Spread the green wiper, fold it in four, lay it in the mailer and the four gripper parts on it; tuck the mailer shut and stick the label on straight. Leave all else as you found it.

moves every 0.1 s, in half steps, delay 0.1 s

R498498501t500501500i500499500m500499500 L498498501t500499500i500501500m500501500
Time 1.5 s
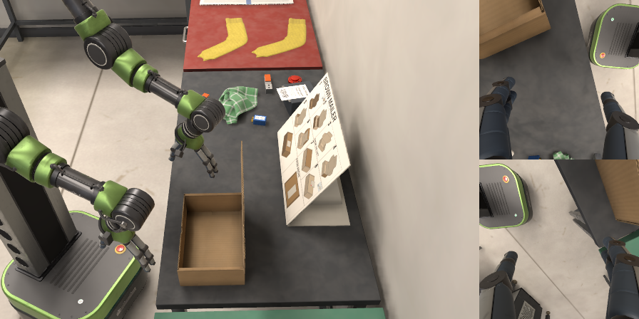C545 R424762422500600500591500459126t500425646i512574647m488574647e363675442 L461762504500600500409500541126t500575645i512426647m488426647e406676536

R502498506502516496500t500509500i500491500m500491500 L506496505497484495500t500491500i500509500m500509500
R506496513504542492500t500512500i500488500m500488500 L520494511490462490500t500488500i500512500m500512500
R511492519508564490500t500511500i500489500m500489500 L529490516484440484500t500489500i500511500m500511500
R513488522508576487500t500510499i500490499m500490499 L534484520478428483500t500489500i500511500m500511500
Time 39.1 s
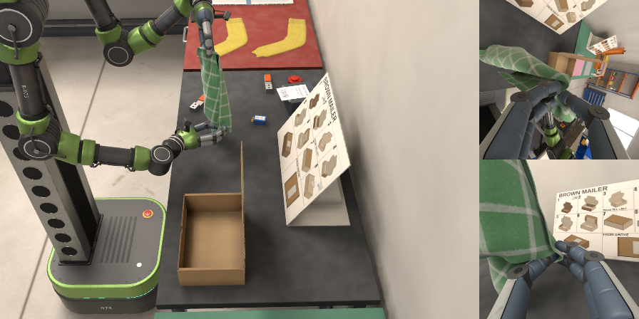C545 R483755537594500535535500406000t500493645i512502647m488501646e359720490 L475695557514564425513424437000t500505645i512494647m488498647e393720604

hold
hold
hold
hold
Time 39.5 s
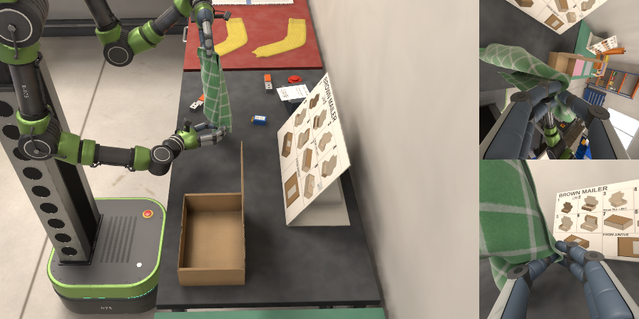C545 R483755537594500535535500406000t500493645i512502647m488501646e359720490 L475695557514564425513424437000t500505645i512494647m488498647e393720604

hold
hold
hold
hold
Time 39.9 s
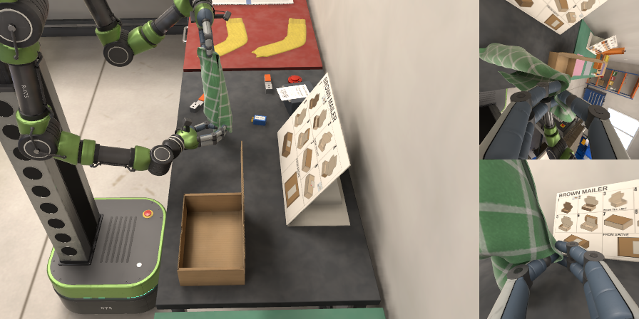C545 R483755537594500535535500406000t500493645i512502647m488501646e359720490 L475695557514564425513424437000t500505645i512494647m488498647e393720604

hold
hold
hold
hold
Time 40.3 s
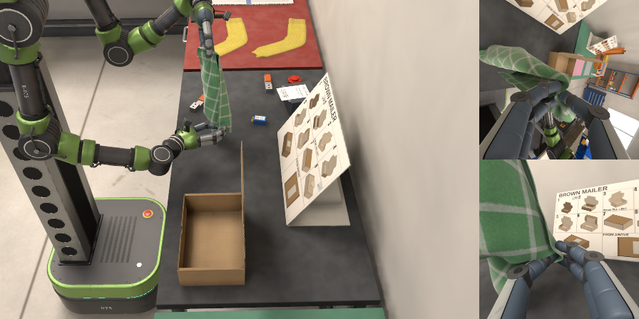C545 R483755537594500535535500406000t500493645i512502647m488501646e359720490 L475695557514564425513424437000t500505645i512494647m488498647e393720604

hold
hold
hold
hold
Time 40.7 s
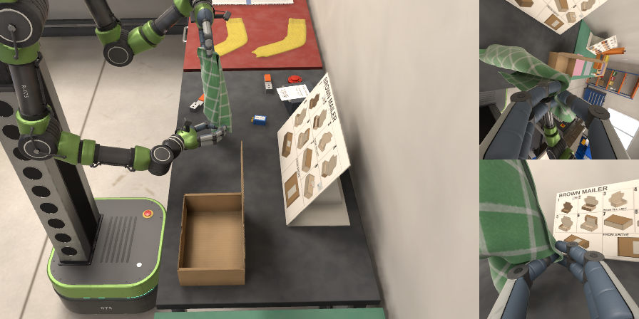C545 R483755537594500535535500406000t500493645i512502647m488501646e359720490 L475695557514564425513424437000t500505645i512494647m488498647e393720604

hold
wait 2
R499496498 L498498501
R501490494504502512500 L501496504504496499500
R505482487507506524500 L507496510510492498500
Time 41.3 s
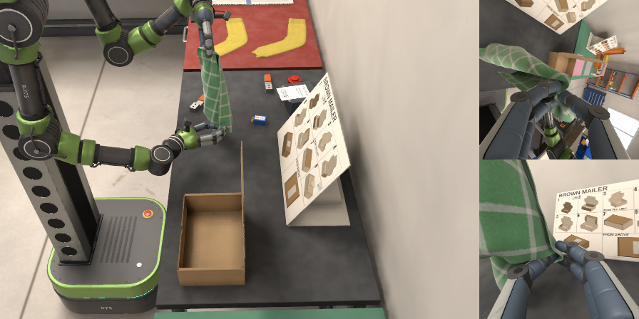C545 R483755537594500535535500406000t500493645i512502647m488501646e359720490 L475695557514564425513424437000t500505645i512494647m488498647e393720604

R508474477510510535500 L510496515514488495500
R511468470511510536500 L513496518515488494500
R513462466510510539500 L515498521517488496500
R516456464510510539500 L518498526517488496500
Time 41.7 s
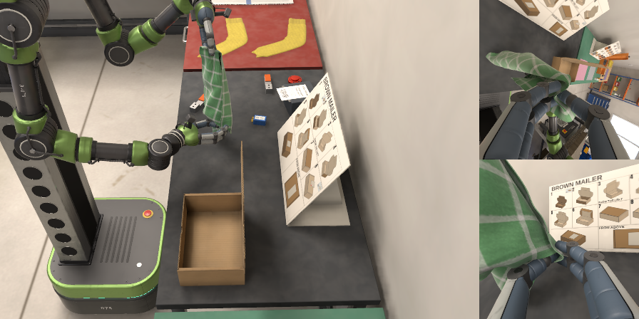C545 R485752534594514532530510405000t500493645i512502647m488501646e356720490 L477695559519569430515427433000t500505645i512494647m488498647e394719604

R518450460510512539500 L521502529517488496500
R521446456512512538500 L522506531517486496500
R518440453512514538500 L523508533517486496500
R518434453512512538500 L525512532517486496500
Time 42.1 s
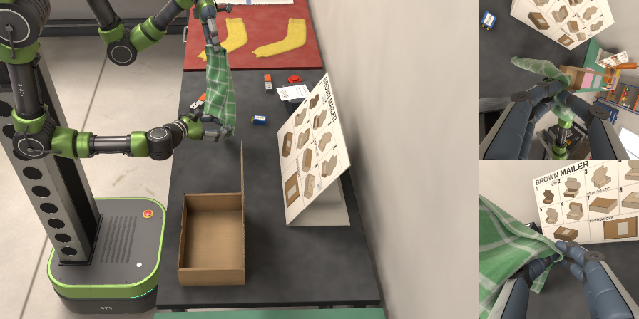C545 R487746528591530528523520405000t500493645i512502647m488501646e355720491 L480695563524574437517433428000t500505645i512494647m488498647e396719605

R518428453512512541500 L526516530517488496500
R519426455512512541500 L526520530517488496500
R518424456512512541500 L527522528517488496500
R518424460510512539500 L527524525517488496500
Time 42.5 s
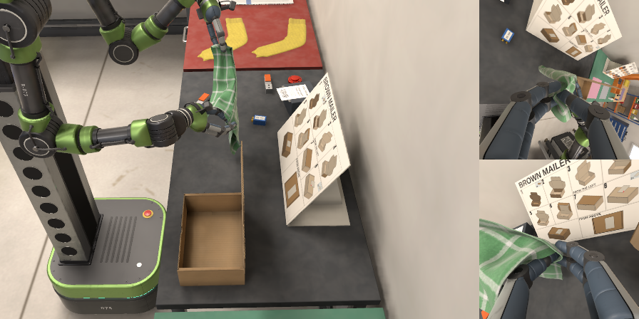C545 R491734520583550525510531405000t500493645i512502647m488500646e361721492 L485698569531579447522440423000t500505645i512494647m488498647e397718605

R518424463510512539500 L528524519517488496500
R519426467510512539500 L526524516517488496500
R518430473512512541500 L525522512515486494500
R516432477512512541500 L524520510515486494500
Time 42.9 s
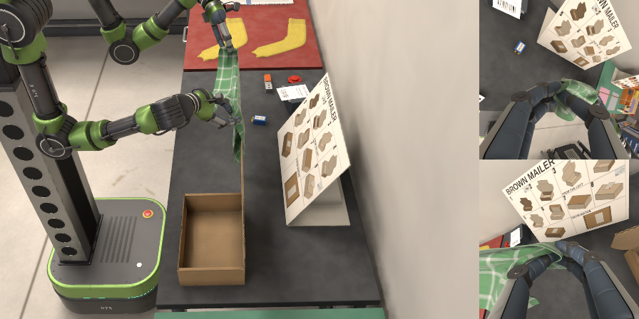C545 R494724514573564523498537407000t500493645i512502647m488500646e373722492 L490702573535582456525446420000t500505645i512494647m488498647e398718605

R515438480512512541500m500482490 L522518507515486494500
R515442482510512539500 L518516505517488496500
R512450486510512539500 L517512503517488496500
R511458488511510536500 L514510502517488496500
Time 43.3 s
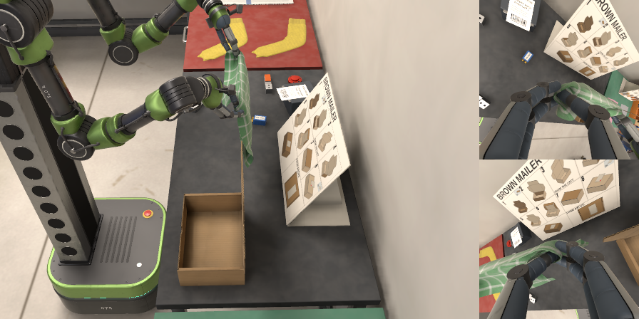C545 R497712510556579524481541411000t500493645i512502647m488500646e389721490 L495706575541585467531453417000t500505645i512494647m488498647e397718604

R506472491508508526500 L508506501512490496500
L502502503
R498494497502502506500
hold
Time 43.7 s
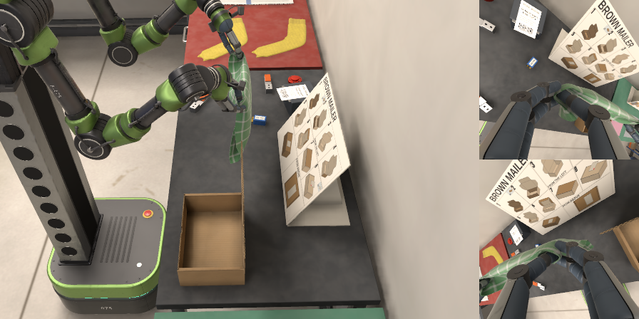C545 R498707509544586526471541414000t500493645i512502647m488500646e400718488 L497708575544586475534459416000t500505645i512495647m488498647e397718602

hold
hold
hold
hold
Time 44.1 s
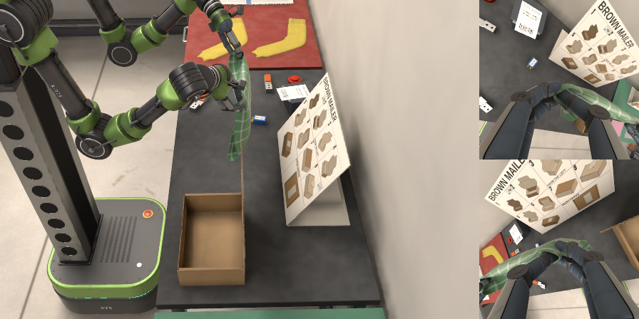C545 R498707509543587526470541414000t500493645i512502647m488500646e400718488 L497707575544586476534459416000t500505645i512495647m488498647e397718602

hold
hold
hold
hold
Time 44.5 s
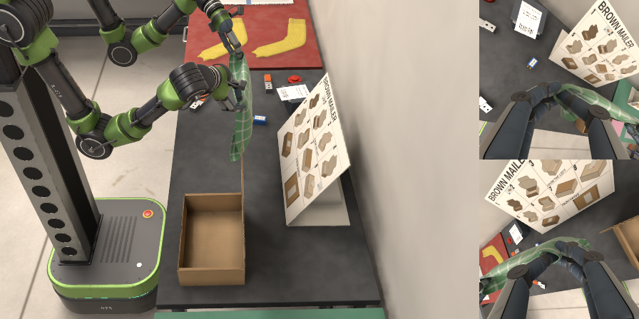C545 R498707509543587526470541414000t500493645i512502647m488500646e400718488 L497708575544586476534459415000t500505645i512495647m488498647e397718602

hold
hold
hold
hold
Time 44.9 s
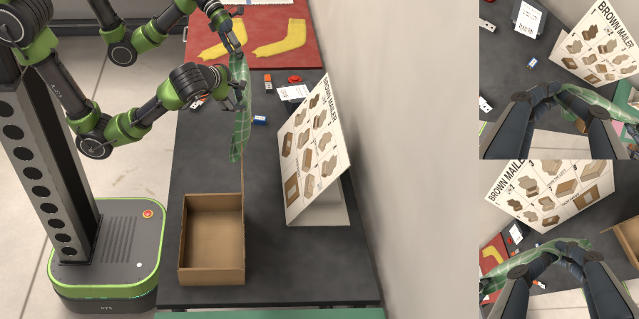C545 R498707509543587526470541414000t500493645i512502647m488500646e400718488 L497708575544586476534459416000t500505645i512495647m488498647e397718602

hold
hold
hold
hold
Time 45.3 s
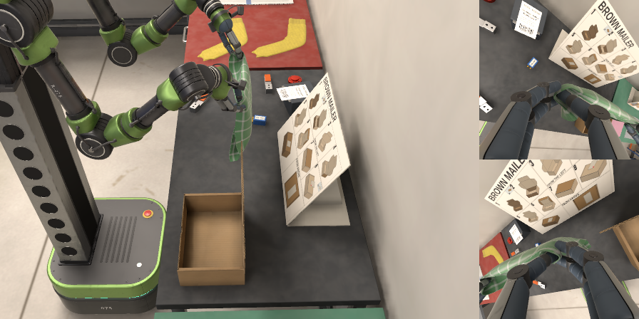C545 R498707509543587526470541414000t500493645i512502647m488500646e400718488 L497708575544586476534459416000t500505645i512495647m488498647e397718602

hold
hold
hold
hold
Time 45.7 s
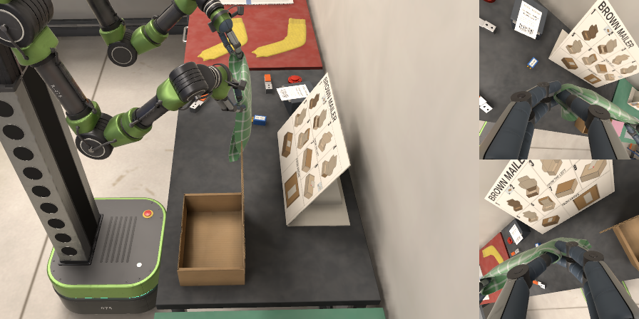C545 R498707509543587526470541414000t500493645i512502647m488500646e400718488 L497708575544586476534459416000t500505645i512495647m488498647e397718602

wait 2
Rt500520489i500484491m500486493
Rt500516492i500487493m500490495
R498500494t500513495i500490495m500492497
R499500491t500511496i500491496m500494498
R499500488t500509496i500492496m500495498
R499500488t500508497i500493497m500495498
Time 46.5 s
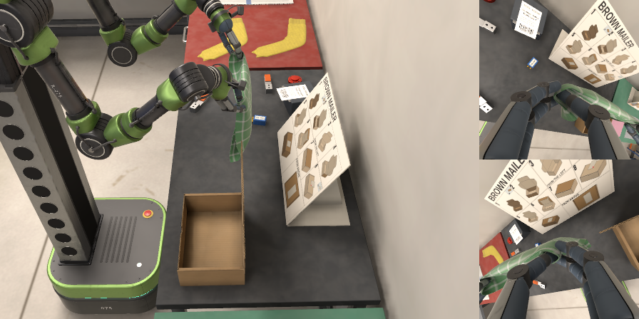C545 R498707509543587526470541414000t500492646i512502648m488500646e400718488 L497708575544586476534459416000t500505645i512495647m488498647e397718602

R499502488i500494497m500496498
R498502490t500507497
Ri500495497
Rm500497498
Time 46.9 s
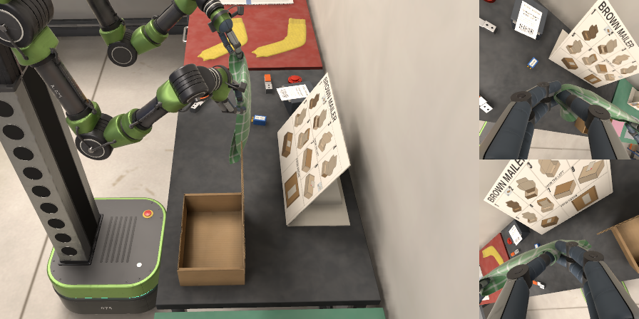C545 R498707507543587526470541414000t500491646i512502648m488501647e401718488 L497708575544586476534459415000t500505645i512495647m488498647e397718602

hold
Rt500507497i500496498
hold
Rt500506498
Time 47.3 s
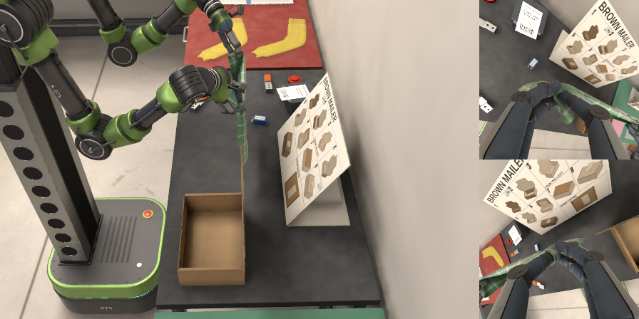C545 R498707507543587526470541414000t500491646i512502647m488501647e400718488 L497708575544586476534459415000t500505645i512494647m488498647e397718602

hold
hold
hold
R498500504t500512495i500491496m500492497
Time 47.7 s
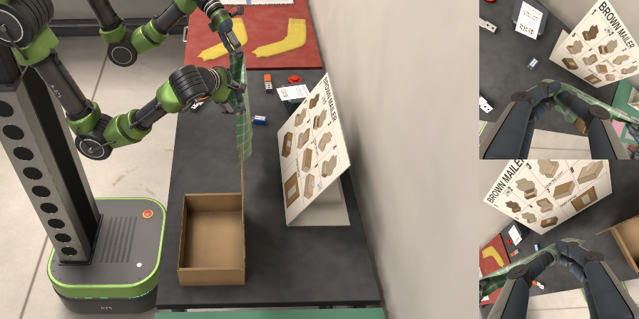C545 R498707507543587526470541414000t500491646i512502647m488502647e400718488 L497708575544586476534459415000t500505645i512494647m488498647e397718602

R497500507t500520490i500485492m500486493
Rt500527484i500479488m500480489
hold
hold
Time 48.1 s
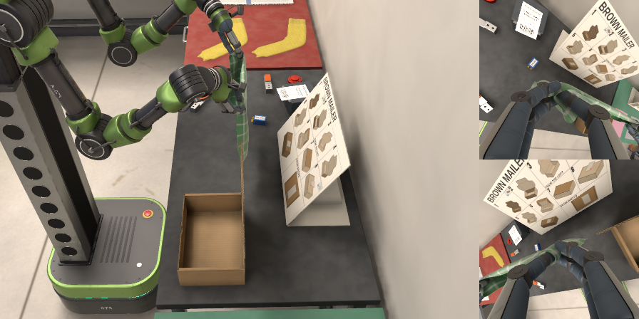C545 R498707507543587526470541414000t500493646i512502647m488501647e400718488 L497708575544586476534459415000t500505645i512494647m488498647e397718602

hold
hold
hold
hold
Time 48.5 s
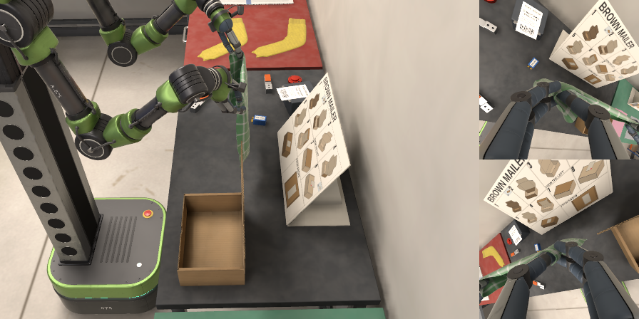C545 R498707507543587526470541414000t500493646i512501647m488501646e400718488 L497708575544586476535459416000t500505645i512494647m488498647e397718603

hold
hold
hold
hold
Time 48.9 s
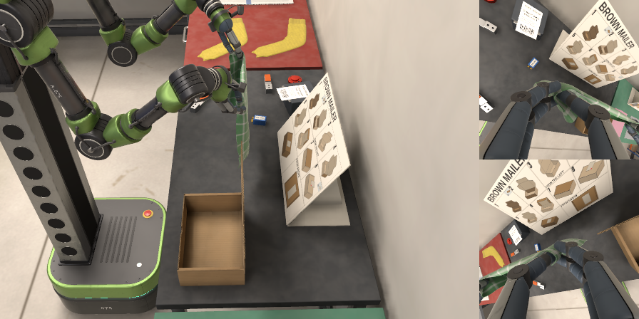C545 R498707507543586526470541414000t500493646i512501647m488501646e400718488 L497708575544586476535459416000t500505645i512494647m488498647e397718603

hold
hold
hold
hold
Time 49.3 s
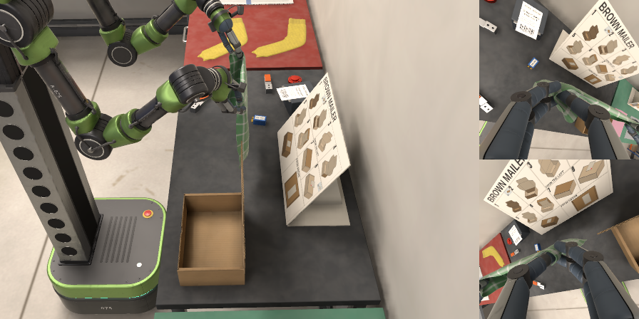C545 R498708507543586526470541414000t500493646i512501647m488501646e400718488 L497708575544586476535459416000t500505645i512494647m488498647e397718603

hold
hold
hold
hold
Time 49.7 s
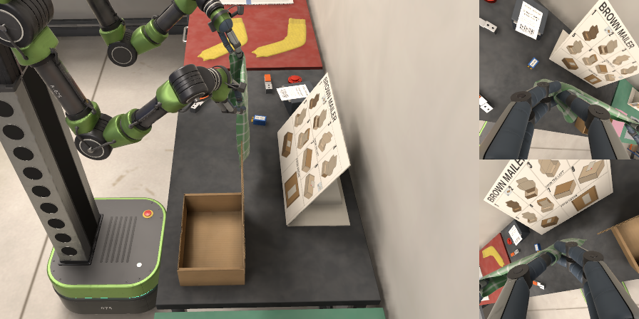C545 R498708507543586526470541414000t500493646i512501647m488501646e400718488 L497708575544586476535459416000t500505645i512494647m488498647e397718603

hold
hold
hold
hold
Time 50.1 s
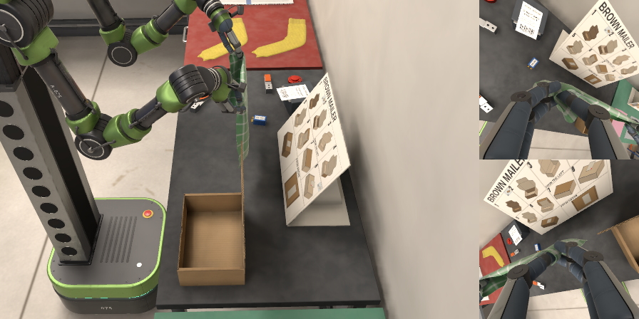C545 R498707507543586526470541414000t500493646i512501647m488501646e400718488 L497708575544586476535459416000t500505645i512494647m488498647e397718603

hold
hold
hold
hold
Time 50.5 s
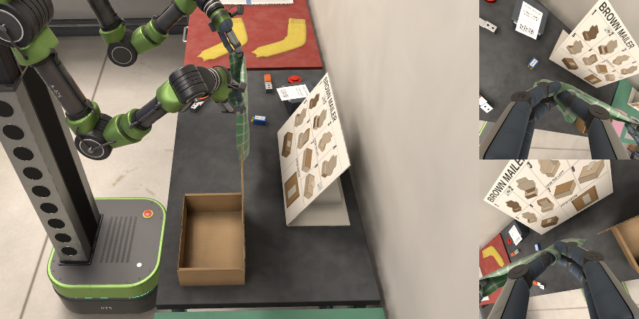C545 R498707507543586526470541414000t500493646i512501647m488501646e400718488 L497708575544586476535459416000t500505645i512494647m488498647e397718603

hold
hold
hold
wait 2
R500500500494498499500 L498500501506504498500
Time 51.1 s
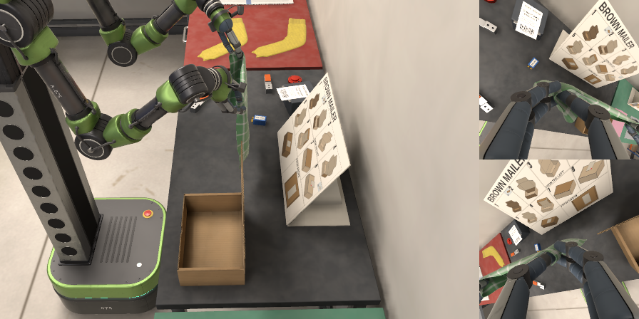C545 R498707507543586526470541414000t500493646i512501647m488501646e400718488 L497708575544586476535459416000t500505645i512494647m488498647e397718603

R501502502490496500500 L500502500514510495500
R504504502482492498500 L503506500523518491500
R505508504474490498500 L504508499531526488500
R508510504465486495500 L507512500541534486500
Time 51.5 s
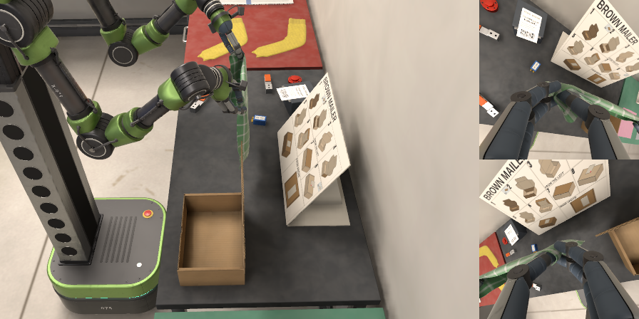C545 R499708508543588523472537411000t500493646i512501647m488501646e401718488 L497708575545587479530464412000t500505645i512494647m488498647e398718602

R509514506458482496500 L509514499551540482500
R512516506449480494500 L510518498561548479500
R513520508442476494500 L510520498569554476500
R516522508438474495500 L510522498575558474500
